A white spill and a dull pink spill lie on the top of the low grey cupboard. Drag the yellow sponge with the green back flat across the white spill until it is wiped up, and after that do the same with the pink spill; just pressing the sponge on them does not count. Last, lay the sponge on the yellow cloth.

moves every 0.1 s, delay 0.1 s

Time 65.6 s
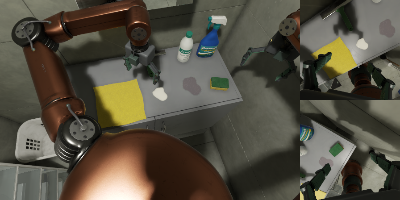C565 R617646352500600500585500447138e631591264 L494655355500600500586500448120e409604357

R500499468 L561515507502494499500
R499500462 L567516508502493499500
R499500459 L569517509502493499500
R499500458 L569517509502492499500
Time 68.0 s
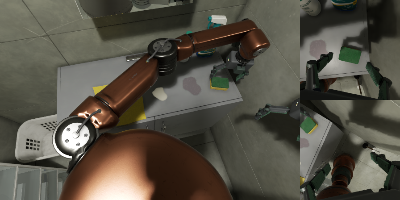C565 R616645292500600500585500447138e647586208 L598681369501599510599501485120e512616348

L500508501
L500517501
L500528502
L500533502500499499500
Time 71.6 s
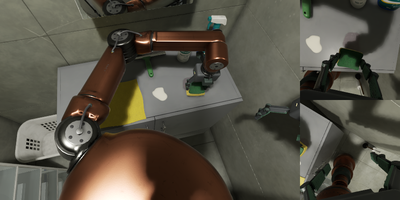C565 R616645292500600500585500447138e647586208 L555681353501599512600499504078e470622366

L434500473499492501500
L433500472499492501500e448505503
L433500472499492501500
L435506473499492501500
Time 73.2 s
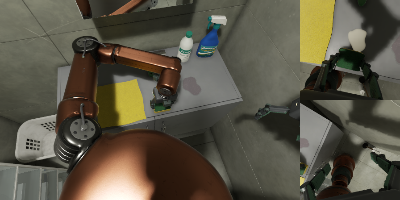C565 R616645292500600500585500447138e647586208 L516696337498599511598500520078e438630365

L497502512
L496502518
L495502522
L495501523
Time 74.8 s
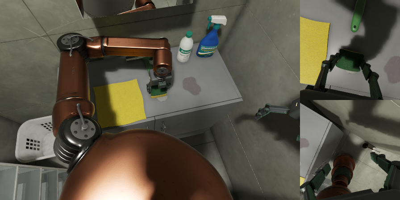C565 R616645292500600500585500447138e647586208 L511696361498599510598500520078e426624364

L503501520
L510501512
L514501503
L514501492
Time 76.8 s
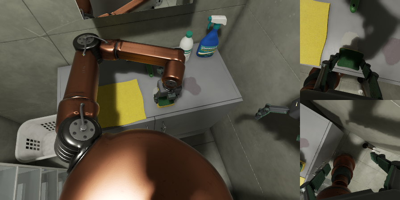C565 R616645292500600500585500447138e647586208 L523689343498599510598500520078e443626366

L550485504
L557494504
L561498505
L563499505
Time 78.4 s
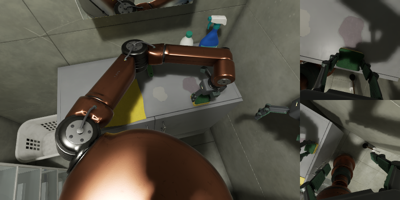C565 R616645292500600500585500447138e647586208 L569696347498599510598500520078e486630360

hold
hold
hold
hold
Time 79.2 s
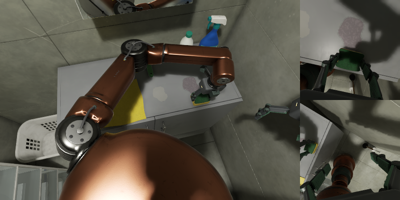C565 R616645292500600500585500447138e647586209 L568696350498599510598500520078e485629361

L494502524
L494502525
L494501525
L493501525
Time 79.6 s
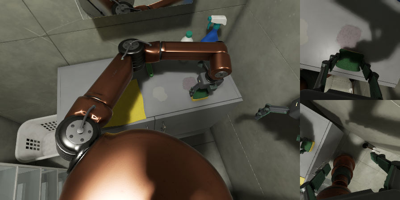C565 R616645292500600500585500447138e647586208 L567696357498599510598500520078e482629362

L493501525
L493502525
L494502524
L494502525
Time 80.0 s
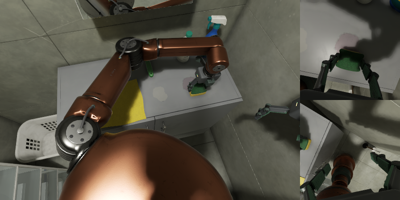C565 R616645292500600500585500447138e647586208 L565696364498599510598500520078e480629363

L494502525
L494502525
L493501525
L494500524
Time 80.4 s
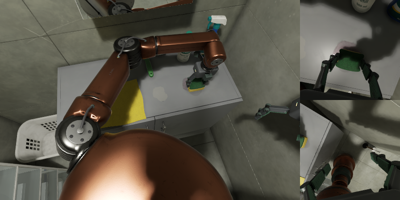C565 R616645292500600500585500447138e647586208 L564696371498599510598500520078e478628363

L494495521
L495489518
L496481515
L496477515
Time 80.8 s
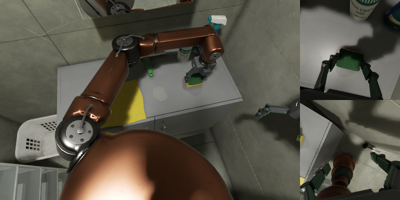C565 R616645292500600500585500447138e647586208 L562693377498599510598500520078e477626364

L496481520
L494490527
L494504527
L495515522
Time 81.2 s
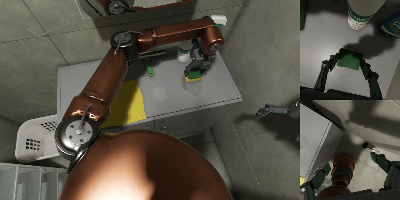C565 R616645292500600500585500447138e647586208 L561689384498599510598500520078e476623364

L497521513
L499521505
L500515498
L500509493
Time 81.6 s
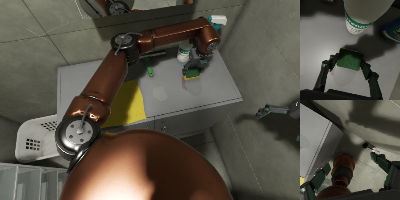C565 R616645292500600500585500447138e647586208 L560695387498599510598500520078e477625364

L499505489
L497503487
L493503486
L490502485
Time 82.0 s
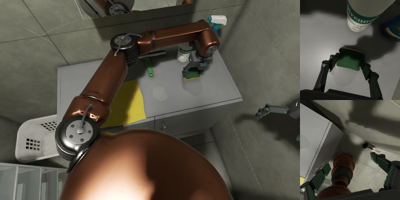C565 R616645292500600500585500447138e647586208 L560696384498599511598500520078e475626364

L488502485
L486502485
L486502483
L487502481e487506501
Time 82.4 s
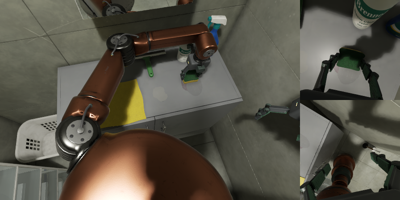C565 R616645292500600500585500447138e647586208 L557696381499599511598499520078e472626365

L490502478
L495502476
L499502475
L502502474
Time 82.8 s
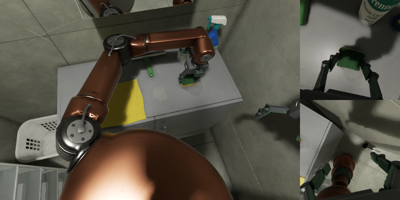C565 R616646292500600500585500447138e647586208 L555696374498599511598499520078e469628365

L504502474
L504502473
L505501473
L505501473
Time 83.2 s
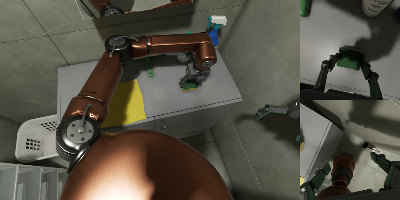C565 R616646292500600500585500447138e647586208 L556696366498599511598499520078e470629365

L505501473
L505502473
L504502474
L504502474
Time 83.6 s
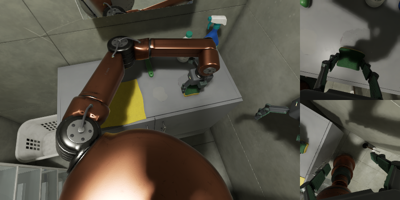C565 R616646292500600500585500447138e647586208 L558696358498599511598500520078e473629364

L504502475
L504501476
L503501482
hold
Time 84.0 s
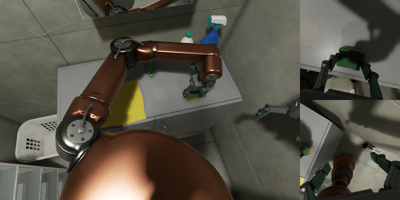C565 R616646292500600500585500447138e647586208 L559696351498599511598500520078e475630363

hold
hold
hold
hold
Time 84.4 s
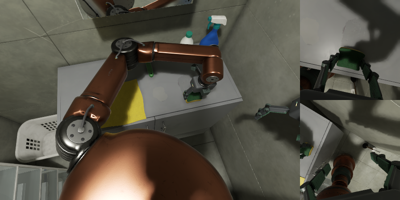C565 R616646292500600500585500447138e647586208 L559696350498599511598500520078e476630363

hold
hold
hold
hold
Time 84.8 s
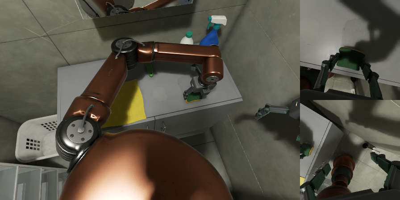C565 R616646292500600500585500447138e647586208 L559696350498599511598500520078e476630363

L500491499
L499479499
L492464499
L483457498
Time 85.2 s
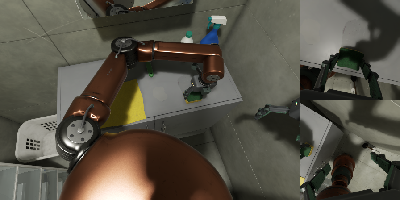C565 R616646292500600500585500447138e647586208 L559691350498599510598500520078e475628364

L467463498
L454476498e461492508
L445488498
L440495497
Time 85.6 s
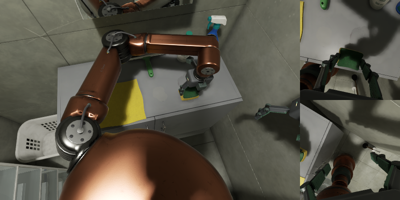C565 R616646292500600500585500447138e647586208 L547682349499599511598499520078e464624367

L438498497
L437500497
L436500497
L435500497
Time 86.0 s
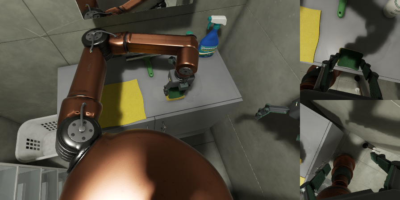C565 R616646292500600500585500447138e647586208 L527681349499599511598499520078e445623367

L435500497
L434500497500500501497
L433500497500500501509
L433500496
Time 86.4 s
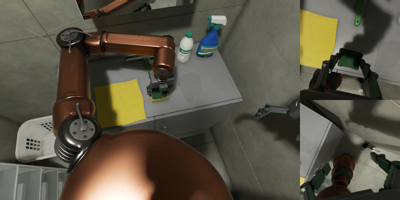C565 R616646292500600500585500447138e647586208 L506681348499599511598499520076e423618363

L432500497
L431500496
L430499497
L430500497
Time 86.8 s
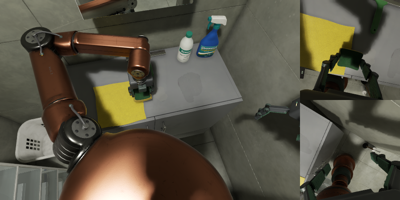C565 R616646292500600500585500447138e647586208 L485682347499599511598499520077e400609352

L431505496
L436512497
L451522497
L467530498
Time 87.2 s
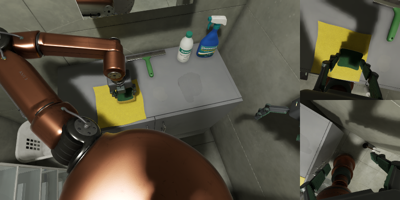C565 R616646292500600500585500447138e647586209 L464685346499599511598499520077e383592335

L483532499
L492528500
L497518500
hold
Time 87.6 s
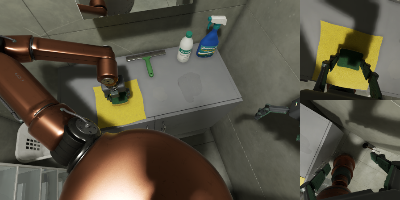C565 R616646292500600500585500447138e647586208 L460694346498599510598500520078e382593333

hold
hold
hold
hold
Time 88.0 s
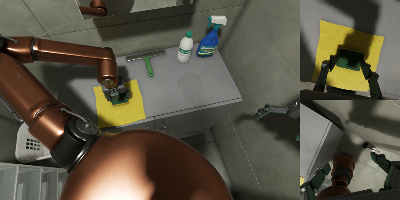C565 R616646292500600500585500447138e647586208 L460694346498599511598500520078e382593334

L500501500500500500534
hold
hold
hold
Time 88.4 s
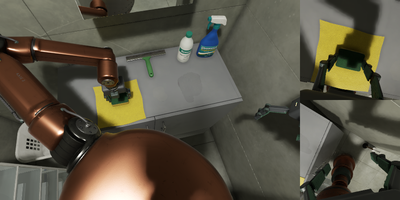C565 R616646292500600500585500447138e647586208 L460695346498599511598500520092e382593334

hold
hold
hold
hold
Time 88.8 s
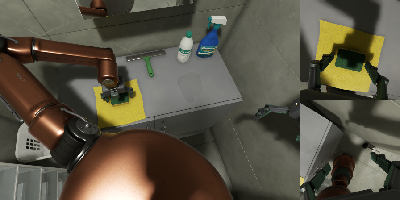C565 R616646292500600500585500447138e647586208 L460695346498599511598500520112e382593334

L501495499
L501486498
L501473497
L500459495
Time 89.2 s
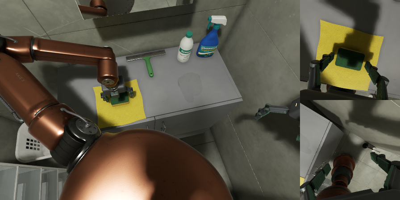C565 R616646292500600500585500447138e647586208 L460691345498599511598500520112e382591333

L501448494
L501443494
L501447494
L501458495
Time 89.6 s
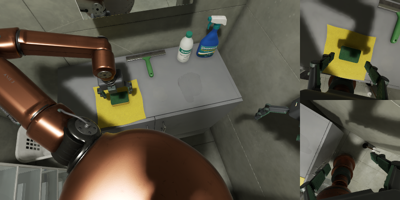C565 R616646292500600500585500447138e647586208 L460677344498599511598500520112e380584328

L501471496
hold
L500493500
hold
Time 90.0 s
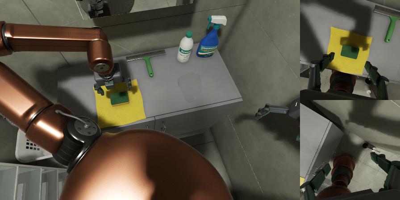C565 R616646292500600500585500447138e647586208 L461667343498599511598500520112e379577323

hold
hold
hold
hold
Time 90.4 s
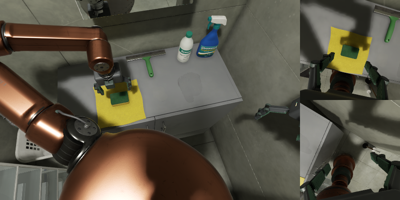C565 R616646292500600500585500447138e647586208 L461667343498599511598500520112e379577323

hold
hold
hold
hold
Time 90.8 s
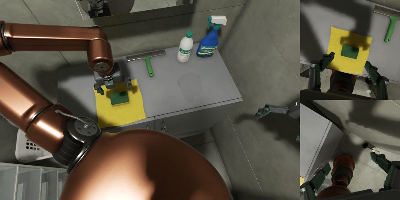C565 R616646292500600500585500447138e647586208 L461667343498599511598500520112e379577323

hold
hold
hold
hold
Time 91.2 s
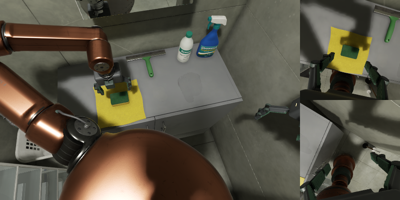C565 R616646292500600500585500447138e647586208 L461667343498599511598500520112e379577323

hold
hold
hold
hold
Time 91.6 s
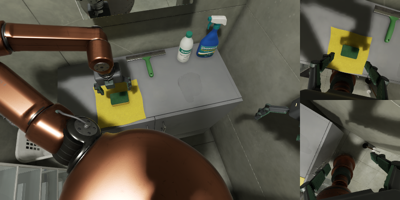C565 R616646292500600500585500447138e647586208 L461667343498599511598500520112e379577323

done
